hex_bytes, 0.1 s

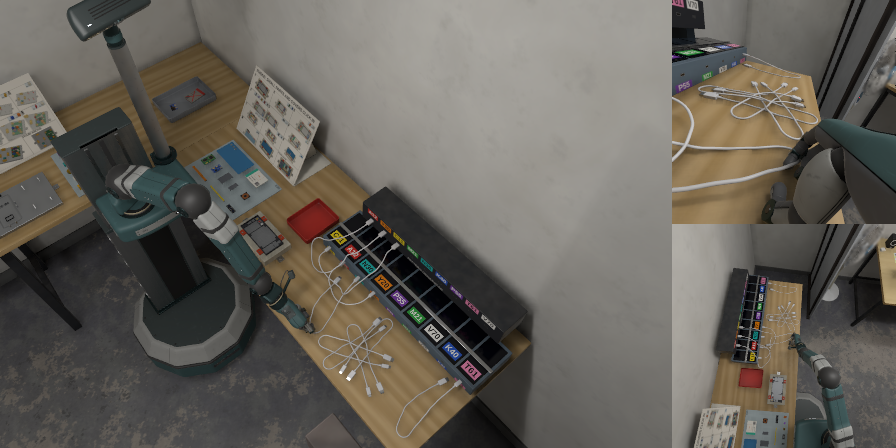R -138 1700 786, 42 89 21, 44 0 -90, 11, tips 18 29 106, 17 66 109, 6 43 74. Base. Camera 1703, -2 82 57, 100 3 0

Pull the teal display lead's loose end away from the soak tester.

83A7DF7C28088017F2E50800800800800800800800800800800800800
